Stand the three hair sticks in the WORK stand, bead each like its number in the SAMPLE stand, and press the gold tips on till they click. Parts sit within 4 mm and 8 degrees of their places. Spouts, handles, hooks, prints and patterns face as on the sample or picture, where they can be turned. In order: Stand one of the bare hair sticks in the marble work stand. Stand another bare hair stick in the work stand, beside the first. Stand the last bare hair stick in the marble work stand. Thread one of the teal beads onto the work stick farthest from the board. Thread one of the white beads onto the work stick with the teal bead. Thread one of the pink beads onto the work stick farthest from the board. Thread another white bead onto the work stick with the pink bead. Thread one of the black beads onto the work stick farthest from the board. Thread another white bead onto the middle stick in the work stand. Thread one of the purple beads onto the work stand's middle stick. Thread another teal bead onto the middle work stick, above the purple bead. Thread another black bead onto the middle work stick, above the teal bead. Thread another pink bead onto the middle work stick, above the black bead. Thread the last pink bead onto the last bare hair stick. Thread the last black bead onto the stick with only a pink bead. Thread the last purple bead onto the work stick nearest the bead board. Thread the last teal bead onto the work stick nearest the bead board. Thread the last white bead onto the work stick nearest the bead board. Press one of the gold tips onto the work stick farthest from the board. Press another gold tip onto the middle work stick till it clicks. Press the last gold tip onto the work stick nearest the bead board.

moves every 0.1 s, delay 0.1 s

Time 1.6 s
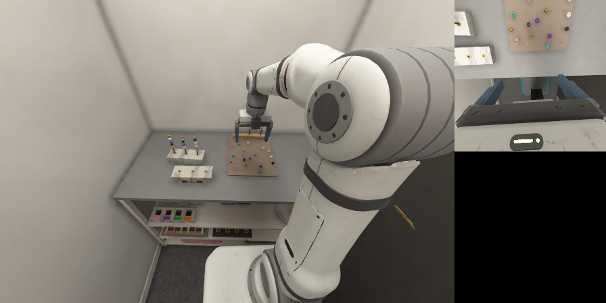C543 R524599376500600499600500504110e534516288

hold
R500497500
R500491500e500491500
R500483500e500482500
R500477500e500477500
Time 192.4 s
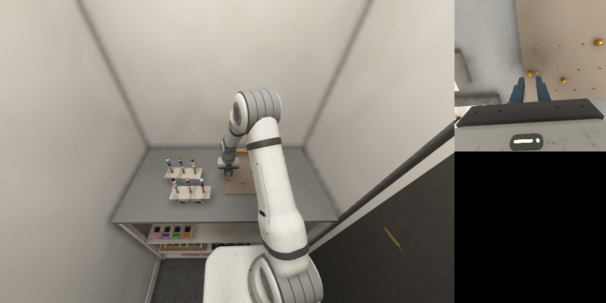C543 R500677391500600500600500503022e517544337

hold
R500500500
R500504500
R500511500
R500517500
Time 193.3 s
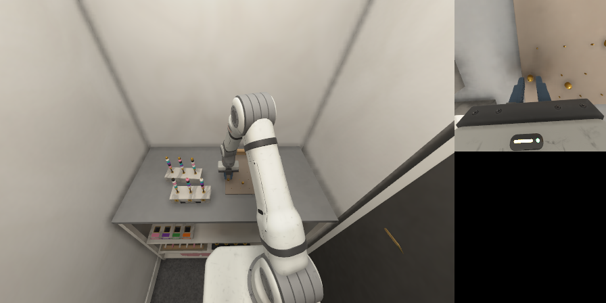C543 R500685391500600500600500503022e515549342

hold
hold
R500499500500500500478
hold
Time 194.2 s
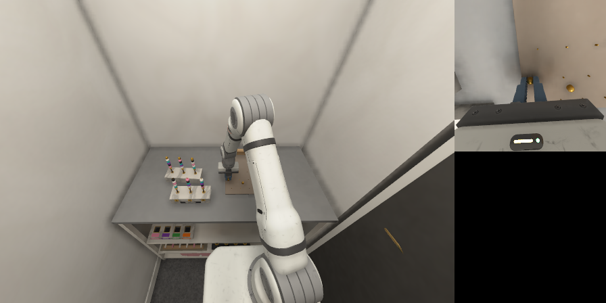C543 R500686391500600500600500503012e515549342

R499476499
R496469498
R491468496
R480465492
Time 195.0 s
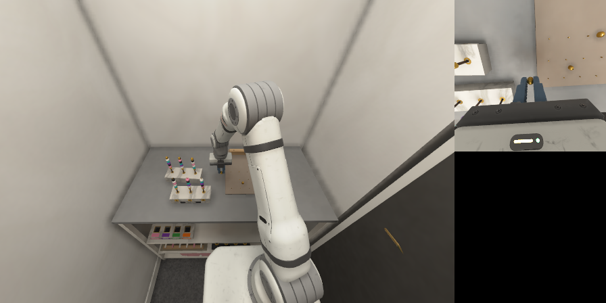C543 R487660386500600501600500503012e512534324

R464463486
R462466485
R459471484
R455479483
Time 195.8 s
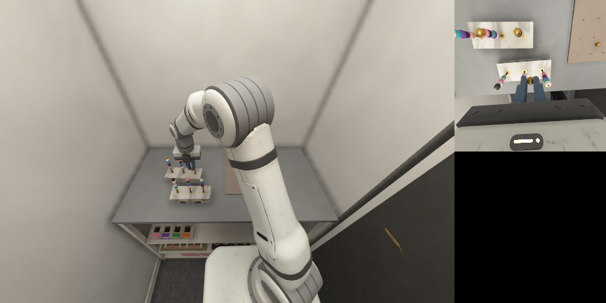C543 R451640371501600501600499503012e500531311

R456495483
R467500487
R479505492
R491505496
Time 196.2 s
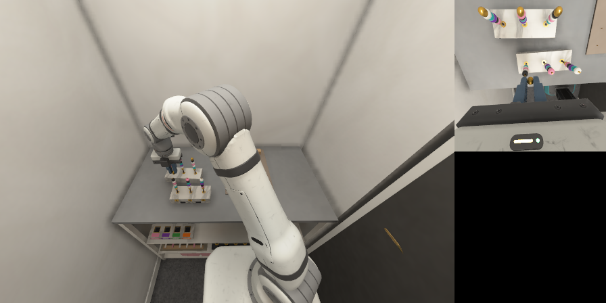C543 R434639365501600501600499503012e493534310

R497501499
hold
hold
R501506501
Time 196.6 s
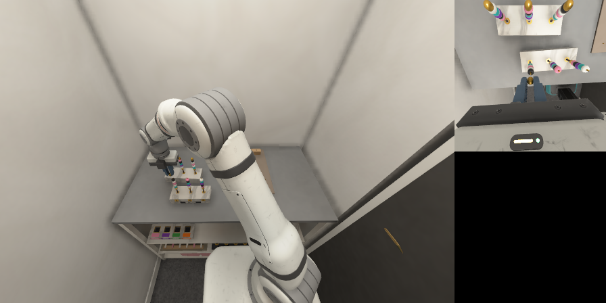C543 R433640364500600500600500503012e492534310

R502511502
R501512502
R500509502
R501507500
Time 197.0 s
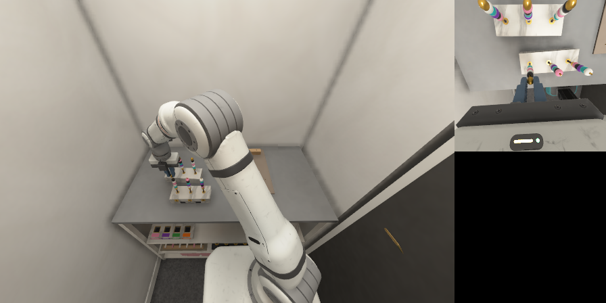C543 R433644365500600500600500503012e491536312

R501505500
R500503500
hold
hold
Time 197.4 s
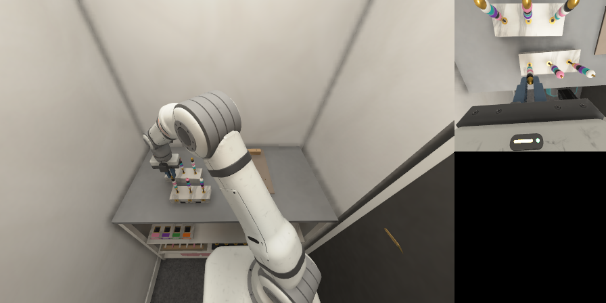C543 R433645365500600500600500503012e491536312

hold
R500503500
R500506500
R501508500
R501510500
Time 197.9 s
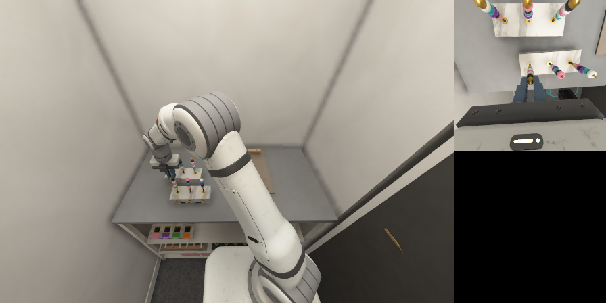C543 R433646365500600501600500503012e490537313

R501512500
R500514499
hold
hold
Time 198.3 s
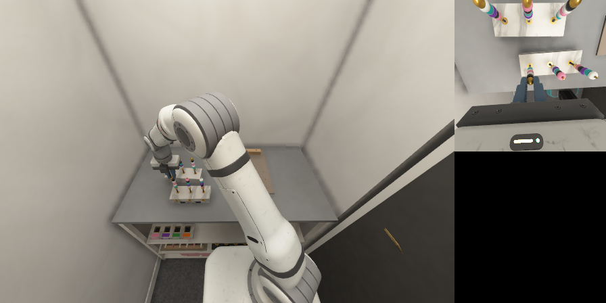C543 R433648365500600501600500503012e490537313

hold
R501505500
R501501500
R500498500
R500495500
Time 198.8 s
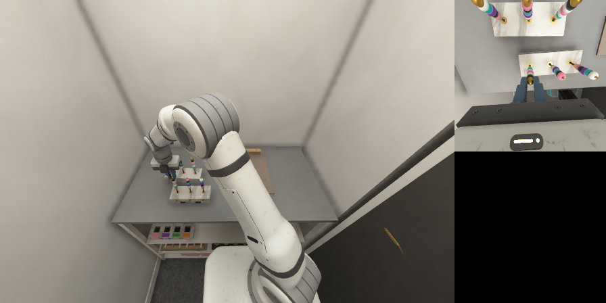C543 R433647365500600500600500503012e490537312

R500494500
hold
hold
hold
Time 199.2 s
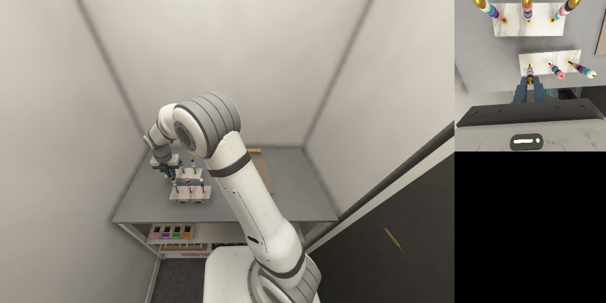C543 R433646365500600500600500503012e491537312

R499501497501500500509
R497503496
R497504496500500500500
R498504499499500500515
hold
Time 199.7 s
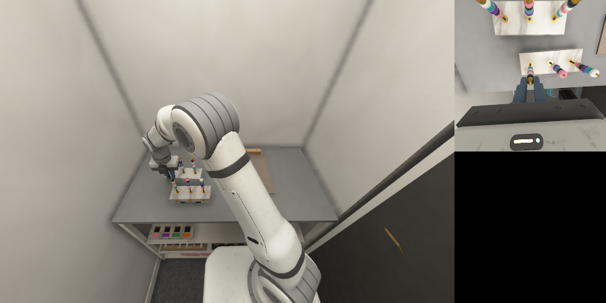C543 R432647364500600501600500503017e490537312

R500501500
hold
hold
hold
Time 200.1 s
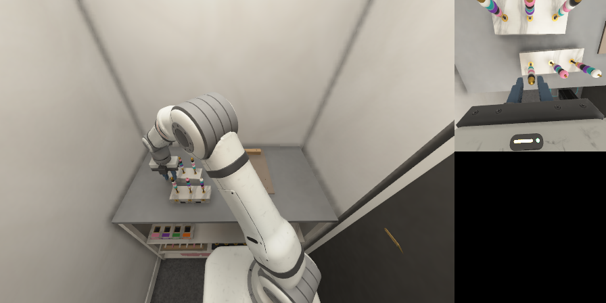C543 R432648364500600500600500503028e489537312

hold
R503489500
R508479501500500500495
R522479505
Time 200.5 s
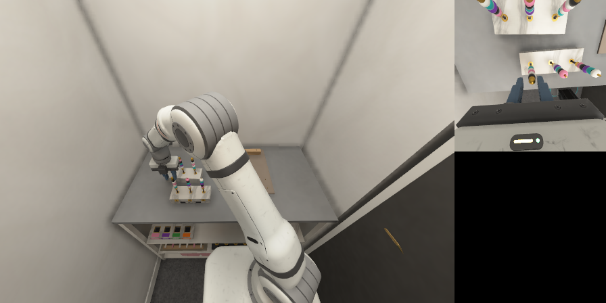C543 R433645364500600500600500503028e492535311

R537487508
R547496511
R551500512
R552502512
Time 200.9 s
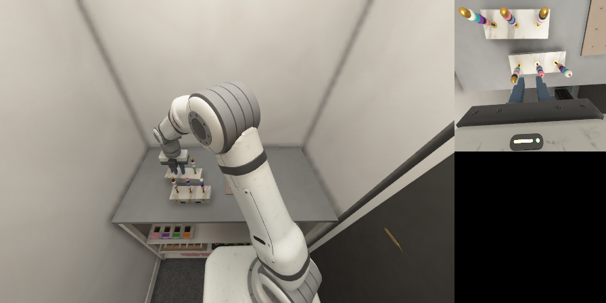C543 R449641367500600500600500503023e502530310

R552503512
R552506512
R552508512
R550513511
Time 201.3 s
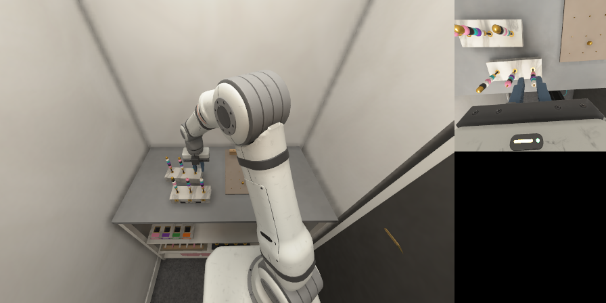C543 R471643373500600500600500503023e512527311

R548519511
R546525510
R545528510
R544529510
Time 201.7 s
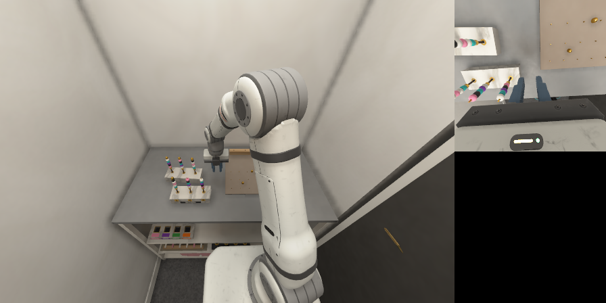C543 R491651378500600500600500503023e518529317

R544528510
R544528510
R543528510
R539528509
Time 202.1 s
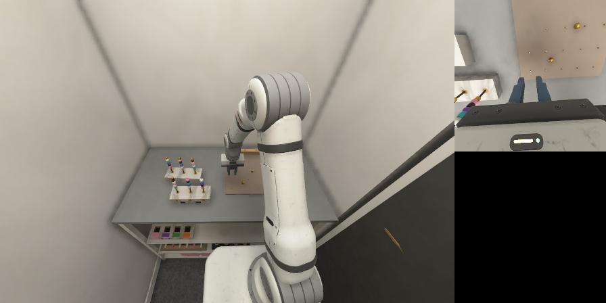C543 R510664382500600500600500503023e525533327

R532527507
R521524504
R510520502
R503512501
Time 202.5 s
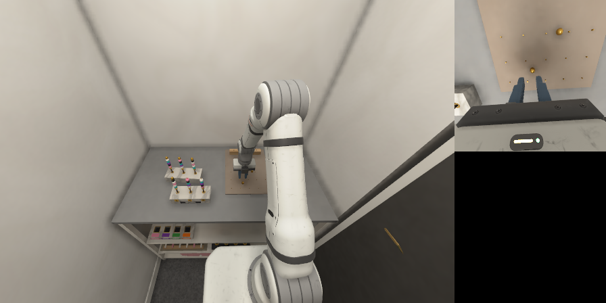C543 R521675385500600500600500503023e528539334

R501504500
hold
hold
R499507500
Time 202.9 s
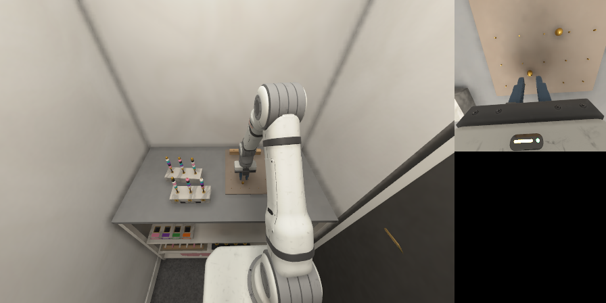C543 R522677385500600500600500503023e529540335

R499515500
R500518500
R500517500
R500513500
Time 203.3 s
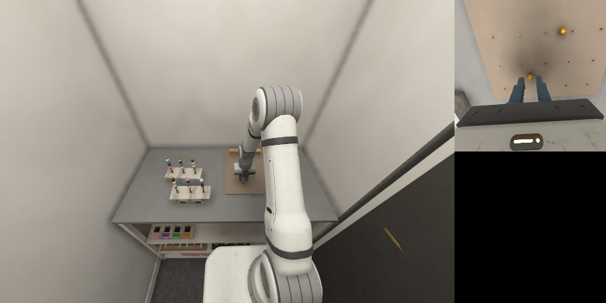C543 R522683385500600500600500503023e528544339

R500510500
R500505500
hold
hold
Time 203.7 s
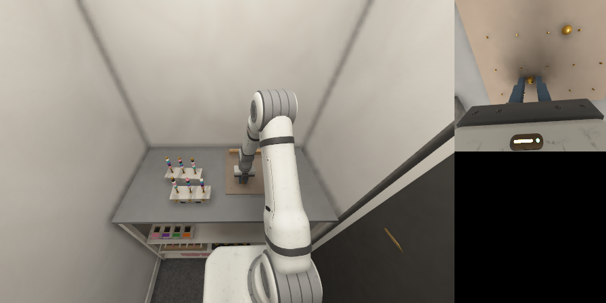C543 R522686385500600500600500503023e528546341

R500500500500500500477
hold
hold
hold
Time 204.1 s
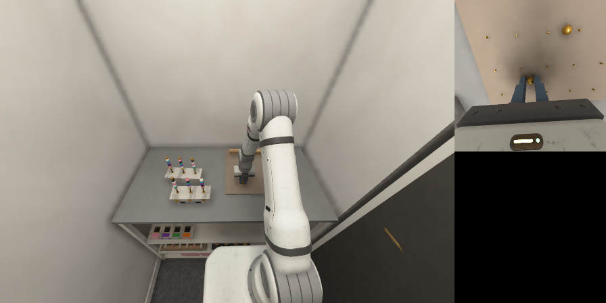C543 R522686385500600500600500503013e528546341

hold
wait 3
R500488500
R499476499
R494469497
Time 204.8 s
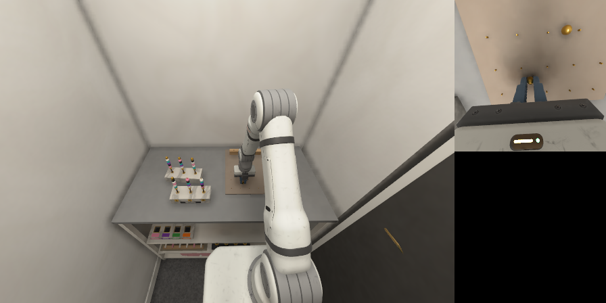C543 R522683385500600500600500503012e528542338

R488468496
R476468494
R466468491
R460468488
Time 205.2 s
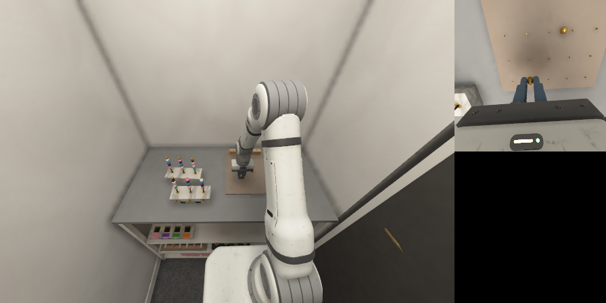C543 R514670383500600501600500503012e524534328

R459468488
R458469488
R458469488
R458469488
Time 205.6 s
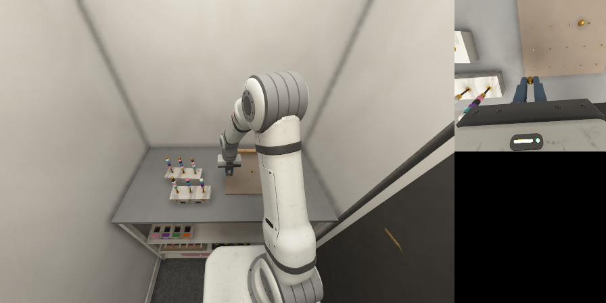C543 R497656378500600501600499503012e518529317

R458470488
R456473488
R454477487
R452483487
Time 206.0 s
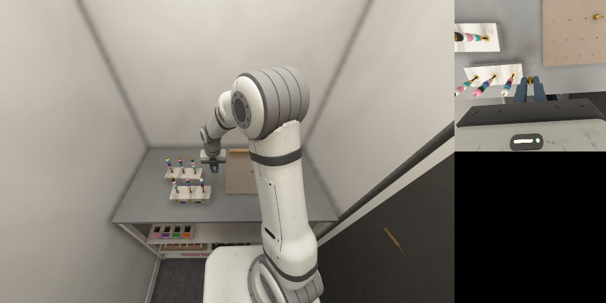C543 R479644372501600501600499503012e513526309

R451487486
R452491486
R455493487
R466499491
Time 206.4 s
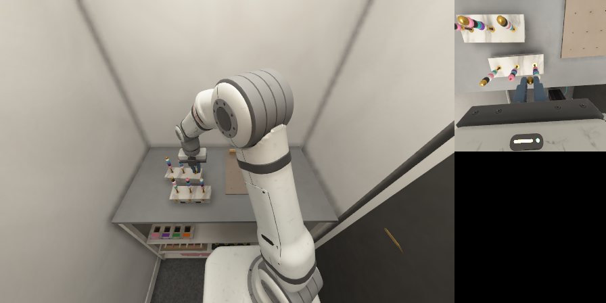C543 R458639366501600500600499503012e505527307

R478504495
R490504497
hold
hold
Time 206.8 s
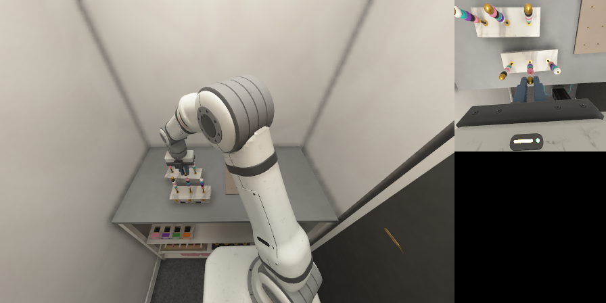C543 R450640364500600500600500503012e502529307

hold
R501506502
R501512503
R501513502
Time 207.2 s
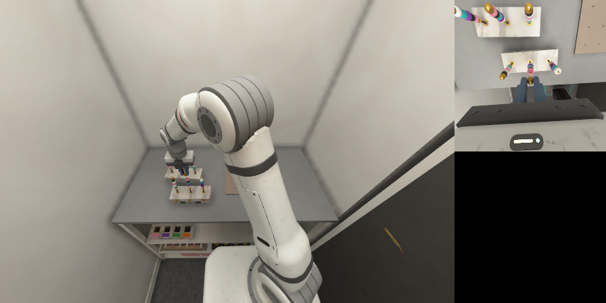C543 R450641365500600500600500503012e501529309

R501510501
R501507500
R500505500
hold
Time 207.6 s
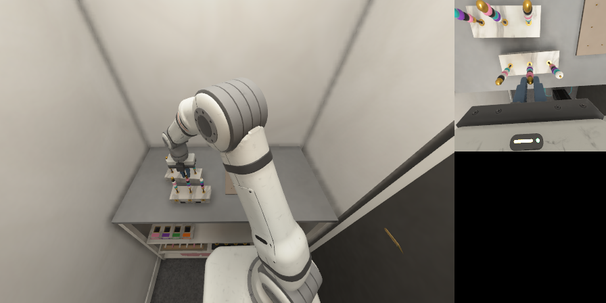C543 R451645365500600500600500503012e500531310

R500500500
hold
hold
R500503500
R500506500
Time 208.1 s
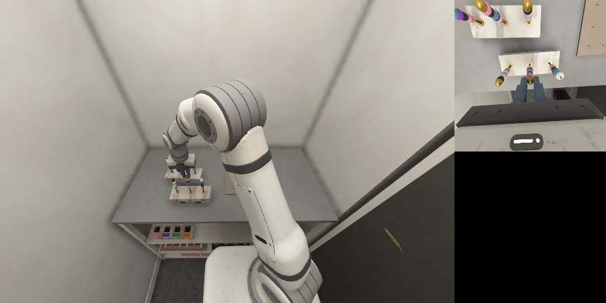C543 R450646365500600500600500503012e500531310

R500507500
R500509500
R500511500
R501512500
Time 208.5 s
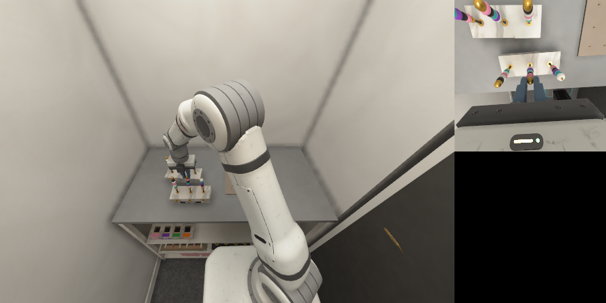C543 R450648365500600501600500503012e499531311

hold
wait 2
R500505499
R500501499
R500497499
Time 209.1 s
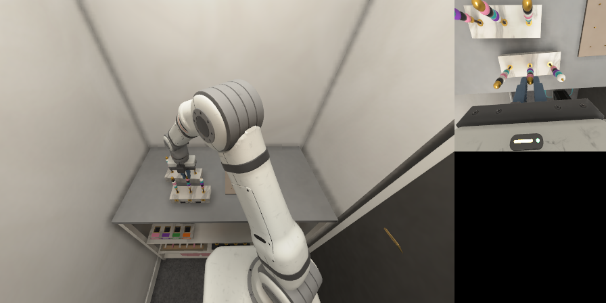C543 R450648365500600501600500503012e499531311

R500495500
R500495500
hold
R500499500
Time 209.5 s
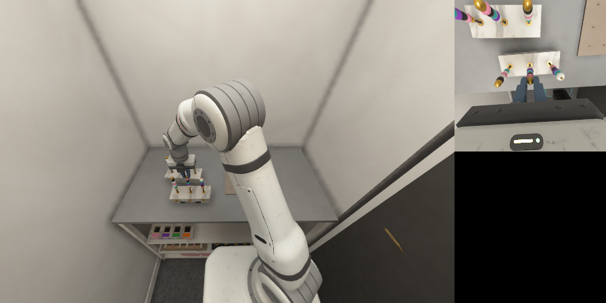C543 R450646365500600500600500503012e500531310

hold
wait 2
R499501498501500500509
R498502496
R498504496500500500500
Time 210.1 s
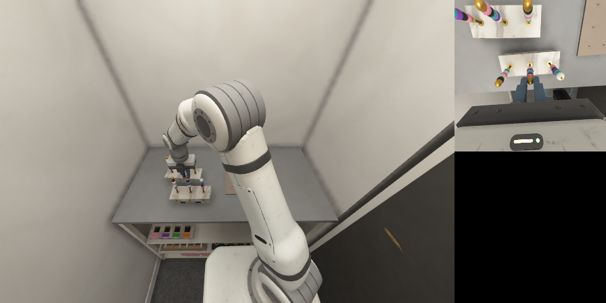C543 R450646364500600501600500503012e500531310

R499504498500500500516
R499503499
R500501499
hold
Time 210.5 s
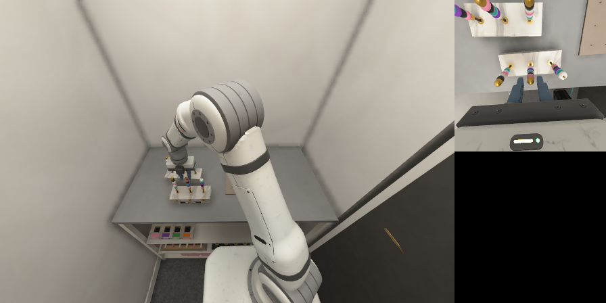C543 R450648364500600501600500503028e499531310

hold
hold
R500500500
hold
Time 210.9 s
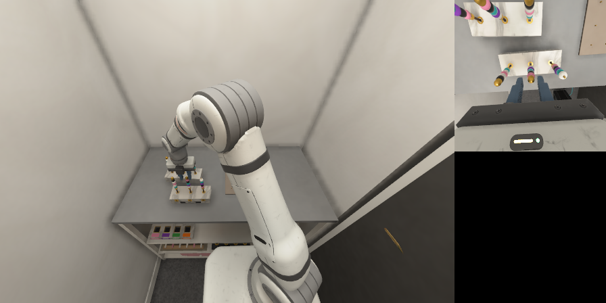C543 R450648364500600501600500503028e499531310

R501494501
R504483502
R514479506500500500495
R529484513
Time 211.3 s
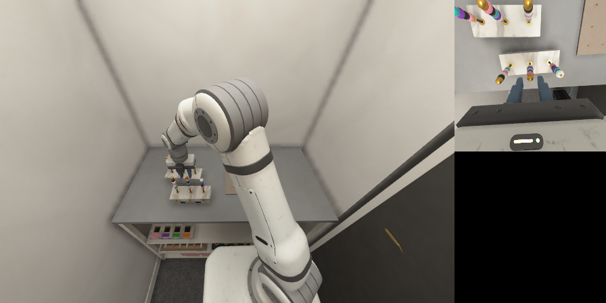C543 R452642365500600501600500503028e502529308

R541494520
R547501524
R548507524
R548512523
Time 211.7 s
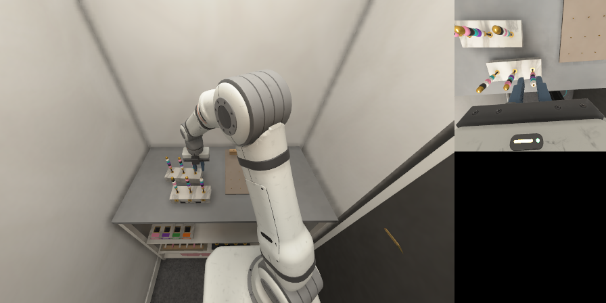C543 R471642374500600501600500503023e511527311

R548516522
R547519522
R546520522
R545521522
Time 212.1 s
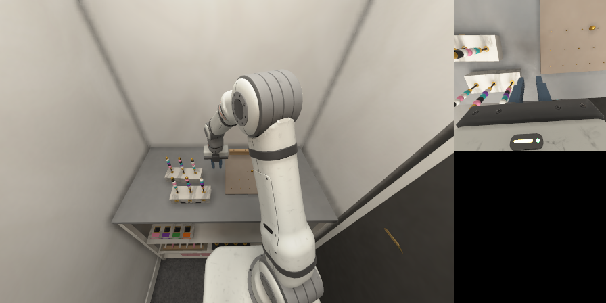C543 R491650384500600501600500503023e517530319

R545521522
R546521522
R546521522
R546521522
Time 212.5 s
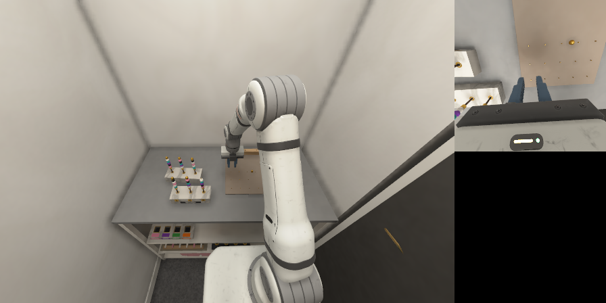C543 R510659393500600501600500503023e524535328

R545520522
R545520522
R543521521
R539522518
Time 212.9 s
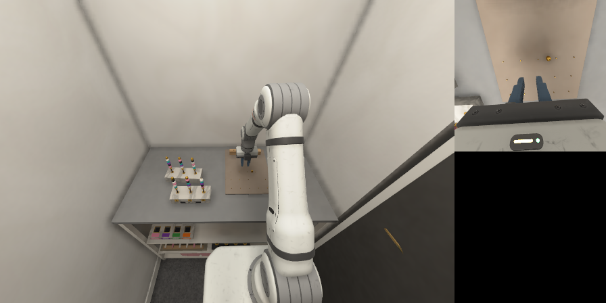C543 R529668403500600501600500503023e533542338

R530522513
R518521508
R507515504500500500500
R502507501
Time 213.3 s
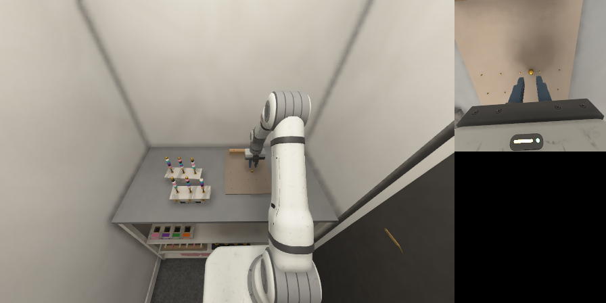C543 R538676407500600501600500503023e538548344

hold
hold
hold
hold
R500507500
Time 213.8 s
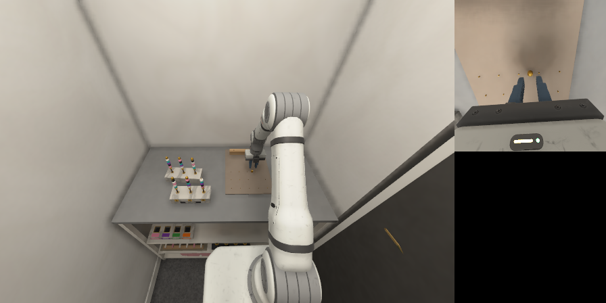C543 R538677407500600501600500503023e538549345

R500515500
R499519500
R499517500
R500513500
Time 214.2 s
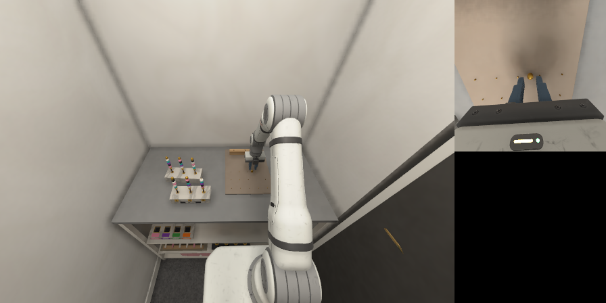C543 R538683407500600500600500503023e538553348

R501509500
R500505500
hold
hold
